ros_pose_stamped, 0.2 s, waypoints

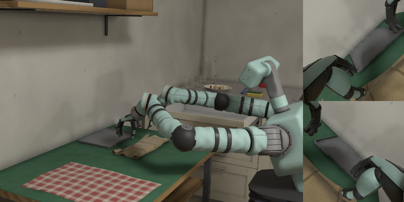R 745 78 895, 12 7 -99, 99 0 12, 40, tips 13 13 105, 18 65 105, 3 66 106. L 745 236 892, 12 -7 -99, -99 -1 -12, 40, tips 12 -12 105, 18 -65 106, 3 -65 105. Base. Camera -64 1600 1369, 44 -87 -20, -89 -46 3
right_pose: {position: {x: 0.7454, y: 0.0780, z: 0.8947}, orientation: {x: 0.704, y: 0.706, z: 0.069, w: 0.019}}
right_gripper: {position: 0.0399}
right_thumb: {thumb_x: 0.0128, thumb_y: 0.0131, thumb_z: 0.1046}
right_index: {index_x: 0.0179, index_y: 0.0655, index_z: 0.1054}
right_middle: {middle_x: 0.0031, middle_y: 0.0656, middle_z: 0.1055}
left_pose: {position: {x: 0.7452, y: 0.2356, z: 0.8920}, orientation: {x: -0.707, y: 0.704, z: -0.068, w: 0.018}}
left_gripper: {position: 0.0402}
left_thumb: {thumb_x: 0.0122, thumb_y: -0.0124, thumb_z: 0.1047}
left_index: {index_x: 0.0179, index_y: -0.0651, index_z: 0.1056}
left_middle: {middle_x: 0.0034, middle_y: -0.0652, middle_z: 0.1052}
base: {forward: 0.0000, left: 0.0000, turn_left: 0.000}

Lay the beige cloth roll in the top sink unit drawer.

right_pose: {position: {x: 0.7153, y: 0.0930, z: 0.9123}, orientation: {x: 0.703, y: 0.707, z: 0.063, w: -0.043}}
right_gripper: {position: 0.0405}
right_thumb: {thumb_x: 0.0129, thumb_y: 0.0127, thumb_z: 0.1046}
right_index: {index_x: 0.0179, index_y: 0.0661, index_z: 0.1054}
right_middle: {middle_x: 0.0031, middle_y: 0.0657, middle_z: 0.1055}
left_pose: {position: {x: 0.7155, y: 0.2261, z: 0.9103}, orientation: {x: -0.706, y: 0.704, z: -0.062, w: -0.044}}
left_gripper: {position: 0.0409}
left_thumb: {thumb_x: 0.0123, thumb_y: -0.0127, thumb_z: 0.1047}
left_index: {index_x: 0.0178, index_y: -0.0652, index_z: 0.1056}
left_middle: {middle_x: 0.0035, middle_y: -0.0657, middle_z: 0.1056}
base: {forward: -0.0005, left: -0.0005, turn_left: 0.000}
